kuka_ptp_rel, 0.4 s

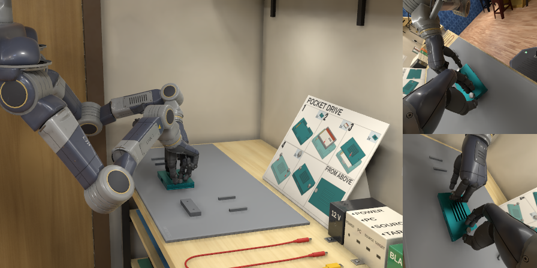R joints 25 43 -66 95 35 -74 10, 500 -11 40, -1 -1 -100, 78 63 -2, 22, tips 14 28 124, 24 64 125, 7 66 125, -10 41 60, -22 41 54. L joints 29 51 -52 71 76 -95 -72, 500 109 41, 0 0 -100, 17 99 0, 22, tips 16 -28 125, 24 -65 126, 6 -65 125, -10 -41 59, -22 -41 54. Torso joints 588. Base. Camera 110 -1536 575, 28 93 -25, 96 -29 0

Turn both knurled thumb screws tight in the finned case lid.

R: PTP_REL {A1 -4.04, A2 11.08, A3 3.14, A4 -20.26, A5 38.34, A6 -4.94, A7 -57.54}
R: GRIP(22.3)
R: SET_middle({middle_x 0.0, middle_y -1.9, middle_z 0.1})
R: SET_ring({ring_x 0.1, ring_y -0.1, ring_z 1.6})
R: SET_little({little_x 0.5, little_y -0.8, little_z 1.7})
L: PTP_REL {A1 6.44, A2 -15.50, A3 0.56, A4 23.34, A5 -29.61, A6 11.15, A7 46.08}
L: GRIP(22.8)
L: SET_thumb({thumb_x -1.1, thumb_y -0.5, thumb_z 0.0})
L: SET_ring({ring_x 0.1, ring_y -0.1, ring_z 1.0})
L: SET_little({little_x -0.5, little_y -0.1, little_z 1.0})
SET_torso({t1 -1.1})
